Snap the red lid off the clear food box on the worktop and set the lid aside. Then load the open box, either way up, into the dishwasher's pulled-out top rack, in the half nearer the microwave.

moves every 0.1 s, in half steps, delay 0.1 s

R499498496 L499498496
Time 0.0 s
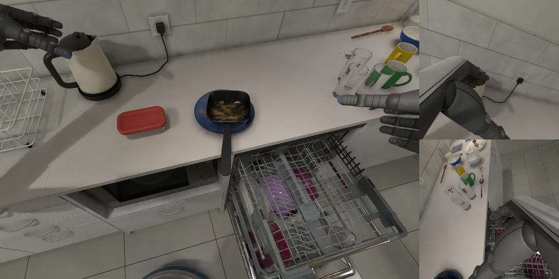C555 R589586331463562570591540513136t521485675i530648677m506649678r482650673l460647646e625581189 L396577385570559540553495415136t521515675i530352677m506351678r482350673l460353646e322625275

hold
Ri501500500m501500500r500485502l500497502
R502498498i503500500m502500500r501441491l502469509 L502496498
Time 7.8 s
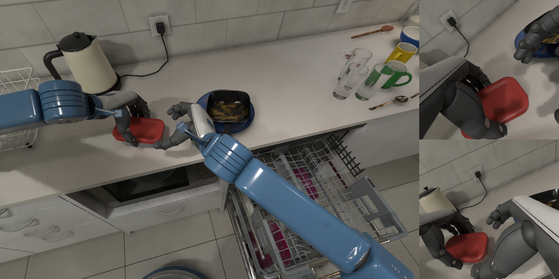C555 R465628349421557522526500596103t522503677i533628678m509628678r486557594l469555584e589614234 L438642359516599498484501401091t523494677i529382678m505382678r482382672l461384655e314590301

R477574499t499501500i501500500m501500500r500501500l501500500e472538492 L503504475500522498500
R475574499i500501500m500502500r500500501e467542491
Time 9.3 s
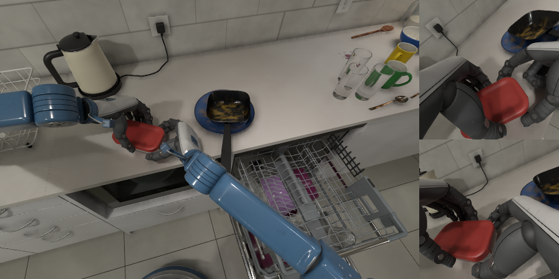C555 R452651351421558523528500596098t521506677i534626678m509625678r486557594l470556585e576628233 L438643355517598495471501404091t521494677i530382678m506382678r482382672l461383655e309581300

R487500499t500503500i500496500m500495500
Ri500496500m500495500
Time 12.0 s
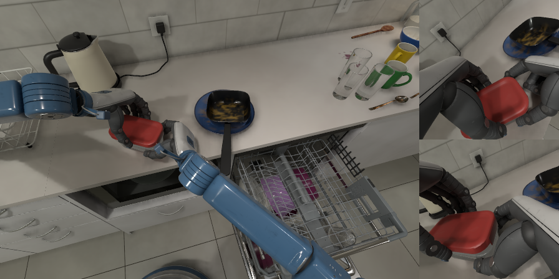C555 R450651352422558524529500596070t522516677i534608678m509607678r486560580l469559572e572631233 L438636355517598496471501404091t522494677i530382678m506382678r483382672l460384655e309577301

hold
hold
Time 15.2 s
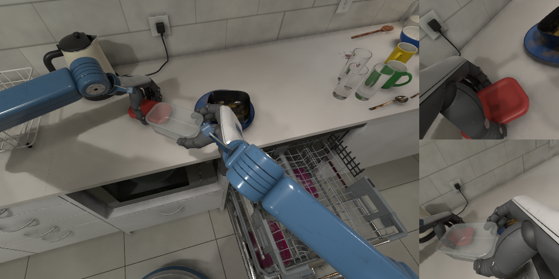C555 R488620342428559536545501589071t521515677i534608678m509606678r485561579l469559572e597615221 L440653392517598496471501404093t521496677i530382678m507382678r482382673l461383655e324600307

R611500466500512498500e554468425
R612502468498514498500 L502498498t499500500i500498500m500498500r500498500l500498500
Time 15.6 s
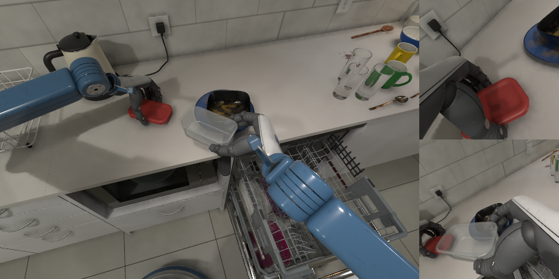C555 R512620336432560542553501585071t521515677i534608678m509606678r485561579l469559572e609610204 L440653392517598496471501404096t521498676i530380678m506381678r482381673l461382655e324600307

R610500471500512498500 L500492498t500507500i500488500m500485500r500488500l500491500
R610500469498512500500 L500460498t500509500i500485500m499479500r500485500l501488499
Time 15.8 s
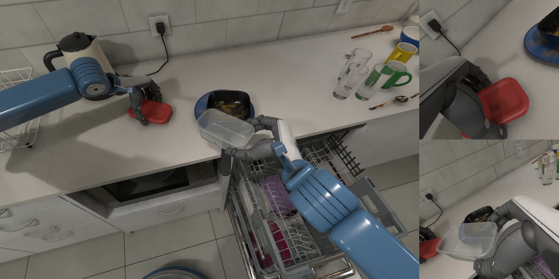C555 R523621333435561545557500582071t521515677i534608678m509606678r485561579l469559572e613606195 L440653392517598496471501404101t521500676i530377678m507378677r482377673l461379655e324600307

R610500469498514498500 L500426498499500496500t500505500m499485500r500488500l501489497
R610502469500514498500 L498416498495500485500t500501500m499496500l500492497e481460506
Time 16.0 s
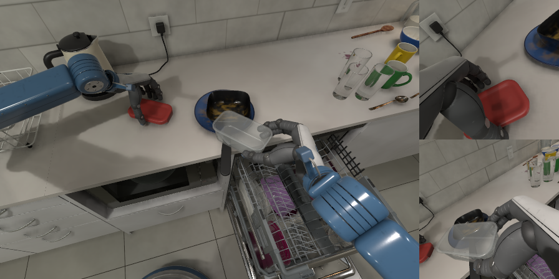C555 R535621331436561547561501580071t521515677i534608678m509606678r485561579l469559572e616602187 L440648392517598496471501404120t521506676i530367678m506363678r482367673l461371654e324599307

R610502469500514498500 L493428497490500471500t500498500m500503500l499493497
R610506471500514498500e520456432 L490438500488500464500t500497500
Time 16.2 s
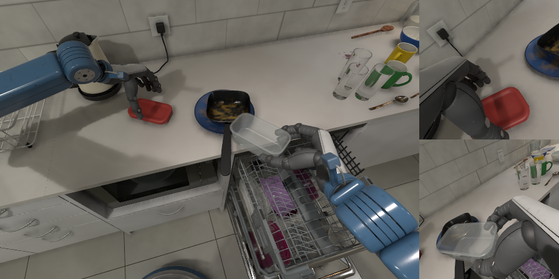C555 R547621328440562551565501576071t521515677i534608678m509606678r485561579l469559572e619598178 L440640392524597493471501404122t521507676i530364678m505361678r482363673l461366652e322595308

R608512471500512498500 L490438500488500462500t500497500l500499500
R602528472498512498500 L492438500488500462500
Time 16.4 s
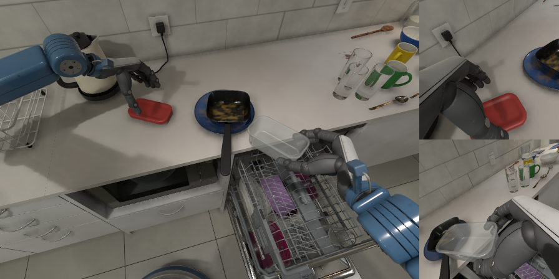C555 R559622325443562553568500573071t521515677i534608678m509606678r485561579l469559572e621594171 L440634392536592489471501404119t521505676i530364678m506363678r482363673l460362651e317589306

R599544473498514498500 L492438502488500464500l500500501
R587562476500514498500 L494440501488498464500
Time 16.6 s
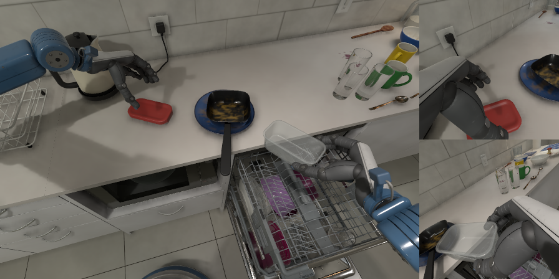C555 R569626322445563555571501570071t521515677i534608678m509606678r485561579l469559572e622590164 L440627392548586485470500404118t521503676i530364678m506364678r482363673l461363651e313585303

R573578478500514498500 L494440499488498464500
R552594485500514498500 L494444499488500464500
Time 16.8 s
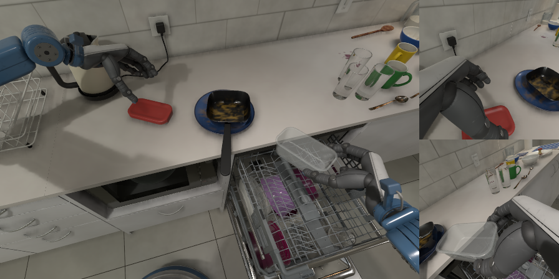C555 R579633320448563557574501567071t521515677i534608678m509606678r485561579l469559572e622589159 L440620392559579482471500404118t521503676i530364678m506364678r482363673l461363651e311582301

R534600489500514498500 L494448499491500465500
R515586493500512500500 L496468499493500479500
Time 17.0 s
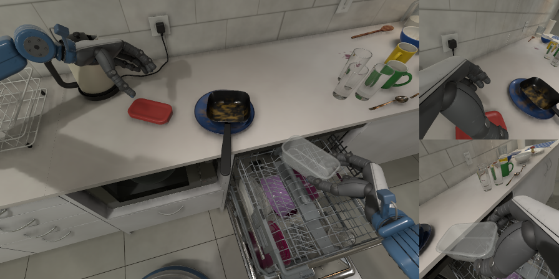C555 R584643319451564559577500563071t521515677i534608678m509606678r485561579l469559572e621592156 L440614392569570479471500404118t521503676i530364678m506364678r482363673l461364651e309582298

R504566497500510500500e470562502
R500552500500508498500e456580497 L499496496500500498500
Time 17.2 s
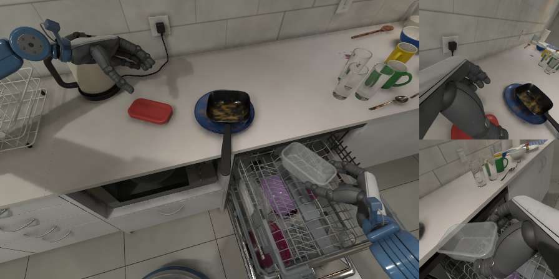C555 R585652319453564561580501561071t521515677i534608678m509606678r485561579l469559572e618598155 L439611392573565478471500404118t521503676i530364678m506364678r482363673l461364651e309586296

R498554498500508498500e441600492
R498556498500508498500e424614487 L499498496
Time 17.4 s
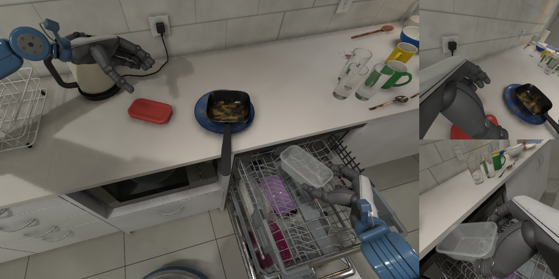C555 R586658319455564562581500559071t521515677i534608678m509606678r485561579l469559572e614605155 L439611392573565478471501404118t521503676i530364678m506364678r482363673l461364651e309586296

R498560498500508500500e406622489
R498562498500510500500e390624493
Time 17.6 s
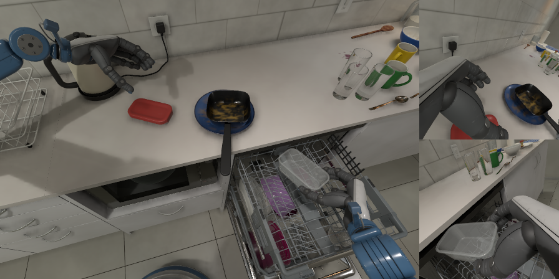C555 R586664319457565562582500557071t521515677i534608678m509606678r485561579l469559572e607616153 L439611392573564478471501404118t521503676i530364678m506364678r482363673l461364651e309587296

R496568499500510498500e377624497
R496576501502510498500e362622505
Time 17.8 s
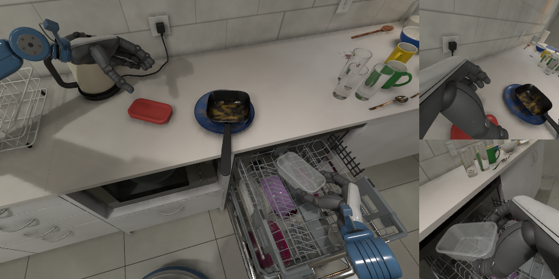C555 R586670319458565563584501554071t521515677i534608678m509606678r485561579l469559572e597628152 L439611392573565478471501404118t521503676i530364678m506364678r482363673l461364651e309587296

R496586501502510498500e351614511
R496596499e368590516
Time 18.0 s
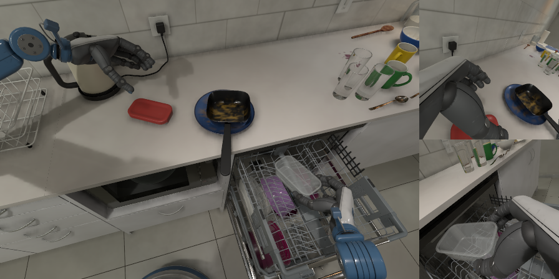C555 R586679320460565565585500552071t521515677i534608678m509606678r485561579l469559572e584640151 L439611392573565478471501404118t521503676i530364678m506364678r482363673l461364651e309587296

R496606501500504500500e402560521
R498612502e426542526
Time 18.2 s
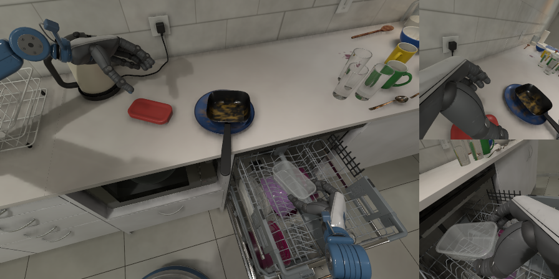C555 R586690319462566565586500551071t521515677i534608678m509606678r485561579l469559572e571649152 L439611392573565478471501404118t521503676i530364678m506364678r482363673l461364651e309587296

R497612505e423542533
R495606505e414542539 L501498496
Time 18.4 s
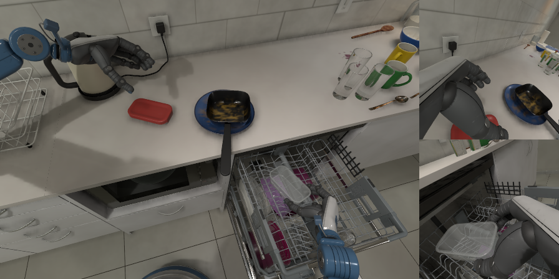C555 R586702320461566565586500551071t521515677i534608678m509606678r485561579l469559572e564653154 L439611392573565478471501404118t521503676i530364678m506364678r482363673l461364651e309587296

R495596505e415538542
R495578505e431528541
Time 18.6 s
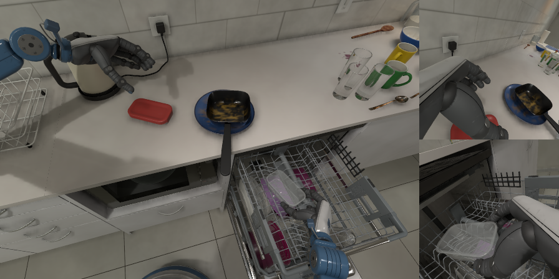C555 R585713320461565565586501551071t521515677i534608678m509606678r485561579l469559572e556657157 L439611392573565478471501404118t521503676i530364678m506364678r482363673l461364651e309587296

R497560505e450522535
R499538504e465514528
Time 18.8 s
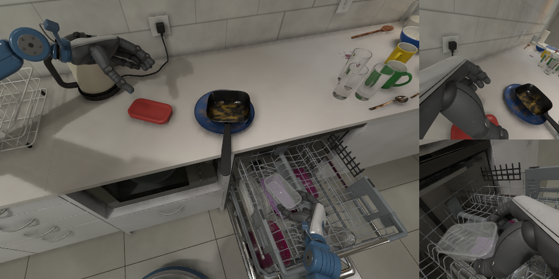C555 R585721321461565565586500551071t521515677i534608678m509606678r485561579l469559572e550659161 L439611392573565478471501404118t521503676i530364678m506364678r482363673l461364651e309587296

R498526502e474510522
R498516500
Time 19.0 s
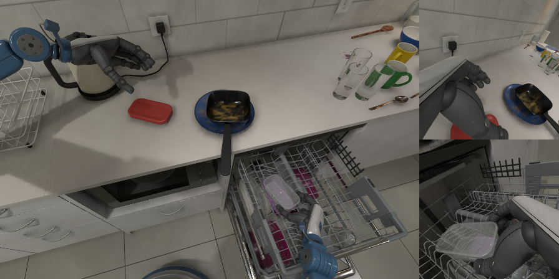C555 R585725321462565565586500550071t521515677i534608678m509606678r485561579l469559572e547661163 L439611392573565478471501404118t521503676i530364678m506364678r482363673l461364651e309587296

hold
hold
